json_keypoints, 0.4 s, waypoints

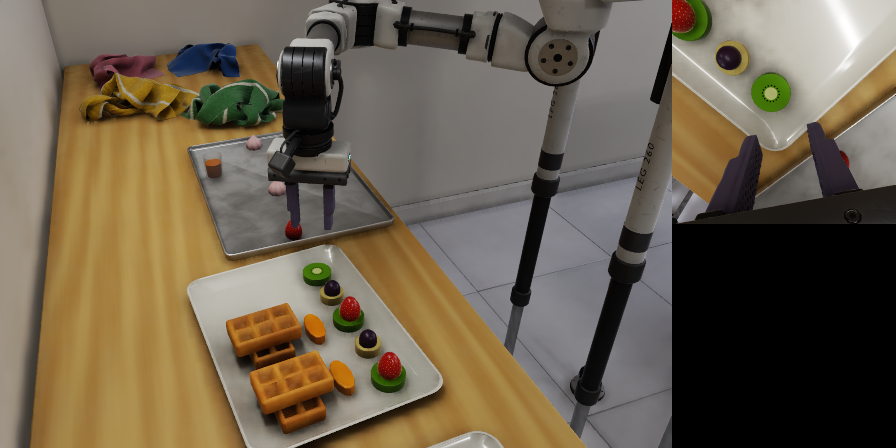R 700 179 97, 0 0 -100, 94 -34 0, 39. Base. Camera 799 929 583, -15 -82 -55, -98 19 -2
{"arm": {"points": [699.6, 178.6, 217.1, 672.5, 188.8, 97.0, 727.8, 169.0, 97.2]}, "base": [0.0, 0.0, 0.000]}

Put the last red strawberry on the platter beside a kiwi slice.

{"arm": {"points": [720.2, 82.4, 181.6, 691.7, 87.4, 61.5, 749.5, 76.8, 61.7]}, "base": [-0.1, 0.0, 0.000]}
